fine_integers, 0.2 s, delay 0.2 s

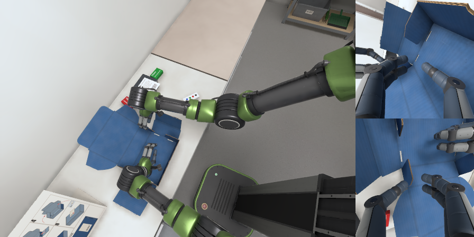R 637 -91 129, 3 35 -94, -8 94 34, 26, tips 0 -22 146, 12 21 147, -12 21 147. L 554 1 76, 16 -87 -47, -31 40 -86, 26, tips 0 22 146, 12 -21 146, -12 -21 146. Base. Camera 323 132 903, 21 -37 -91, -90 -43 -4
63732,-9108,12922,-1149,30480,5445,2584,0,-2196,14579,1152,2083,14683,-1151,2113,14654,55444,126,7566,5536,-26077,16090,2591,0,2186,14559,1151,-2110,14634,-1152,-2120,14632,0,0,0

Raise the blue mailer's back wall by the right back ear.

63722,-9075,12923,-1147,30479,5452,2596,0,-2202,14575,1151,2092,14678,-1151,2168,14679,56204,96,4830,1604,-27420,15379,2619,0,2128,14536,1151,-2146,14644,-1151,-2156,14642,5,15,4
